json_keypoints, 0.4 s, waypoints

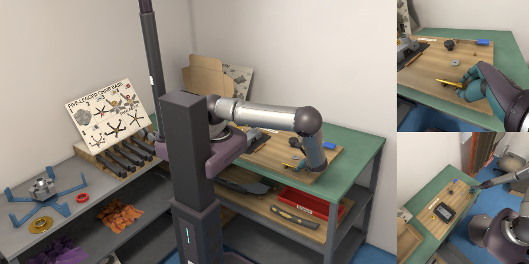R 428 -176 820, 1 63 -77, 100 -2 0, 8, tips 15 31 124, 15 64 126, 6 43 74, -10 40 66, -22 39 60. Base. Camera -884 -801 1853, 63 60 -49, 64 -76 -9
{"arm": {"points": [427.0, -252.0, 912.8, 414.4, -175.5, 820.1, 442.5, -176.1, 820.1], "thumb": [15.1, 30.6, 124.4], "index": [15.1, 64.1, 125.5], "middle": [6.2, 43.3, 74.5], "ring": [-10.1, 40.3, 66.0], "little": [-21.5, 39.1, 59.7]}, "base": [0.0, 0.0, 0.000]}

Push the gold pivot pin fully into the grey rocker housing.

{"arm": {"points": [427.0, -252.0, 912.8, 418.0, -175.5, 820.1, 438.9, -176.0, 820.1], "thumb": [15.1, 33.6, 124.0], "index": [16.3, 56.4, 125.6], "middle": [6.1, 43.4, 74.6], "ring": [-9.7, 40.2, 66.7], "little": [-21.5, 39.2, 59.7]}, "base": [-0.1, 0.1, 0.000]}
